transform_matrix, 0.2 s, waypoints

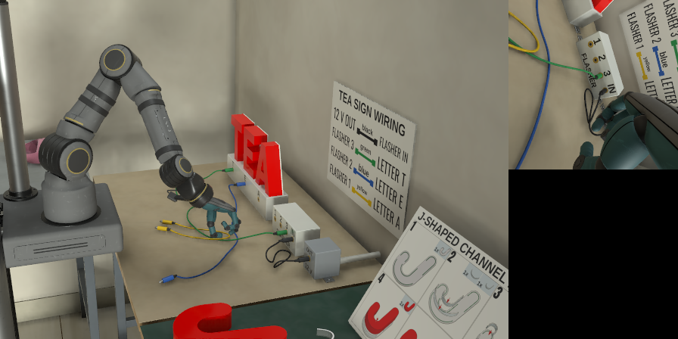R 418 -190 83, 8 -35 -93, 98 21 1, 9, tips 14 24 90, 15 55 91, 6 36 62. Base. Camera -7 -1552 839, 32 87 -37, 94 -33 2
matrix: -0.193 0.978 0.083 0.418 0.912 0.210 -0.352 -0.190 -0.361 0.008 -0.932 0.083; gripper: 0.009; thumb: 0.014 0.024 0.090; index: 0.015 0.055 0.091; middle: 0.006 0.036 0.062
base: 0.000 0.000 0.000

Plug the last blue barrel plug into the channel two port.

matrix: 0.151 0.987 -0.060 0.380 0.920 -0.163 -0.356 -0.196 -0.361 -0.002 -0.933 0.081; index: 0.015 0.054 0.091
